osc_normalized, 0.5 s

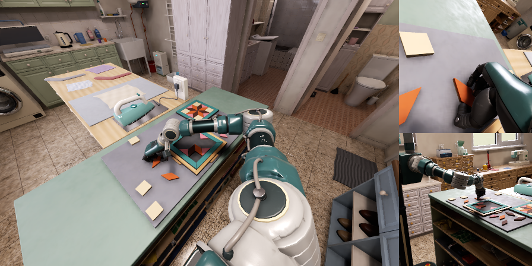R 513 -206 12, -1 -1 -100, 70 72 -1, 22, tips 16 20 106, 17 70 108, 6 43 75, -10 41 66, -21 39 60. Base. Head -48 44. Camera 108 -66 574, 48 -54 -70, -75 -66 0

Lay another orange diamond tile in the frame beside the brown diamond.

[0.001, -0.003, 0.000, 0.000, 0.000, 0.000, 0.96, 0.003, 0.053, -0.011, 0.008, -0.045, -0.017, -0.003, -0.001, -0.014, 0.001, -0.005, -0.020, 0.001, 0.002, -0.017, 0.000, 0.000, 0.000, 0.000, 0.000]
